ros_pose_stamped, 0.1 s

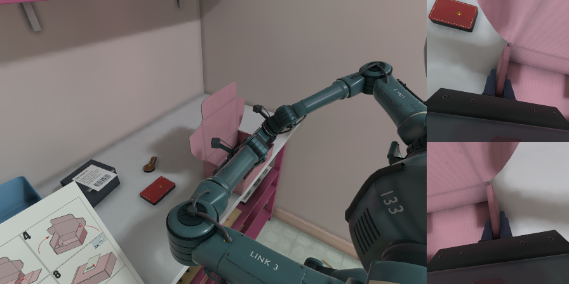R 550 -243 811, 61 3 -79, 8 -100 3, 9. L 539 -23 810, 60 7 -80, 9 -100 -2, 10. Base. Camera 181 413 1359, 52 -62 -58, -78 -63 -2
right_pose: {position: {x: 0.5499, y: -0.2430, z: 0.8113}, orientation: {x: -0.945, y: -0.043, z: -0.325, w: 0.000}}
right_gripper: {position: 0.0093}
left_pose: {position: {x: 0.5395, y: -0.0226, z: 0.8100}, orientation: {x: -0.948, y: -0.038, z: -0.317, w: 0.023}}
left_gripper: {position: 0.0103}
base: {forward: 0.0000, left: 0.0000, turn_left: 0.000}

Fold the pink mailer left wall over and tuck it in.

right_pose: {position: {x: 0.5622, y: -0.2509, z: 0.8073}, orientation: {x: -0.945, y: -0.045, z: -0.324, w: -0.004}}
right_gripper: {position: 0.0203}
left_pose: {position: {x: 0.5540, y: -0.0290, z: 0.8060}, orientation: {x: -0.947, y: -0.042, z: -0.317, w: 0.028}}
left_gripper: {position: 0.0203}
base: {forward: 0.0000, left: -0.0001, turn_left: 0.000}
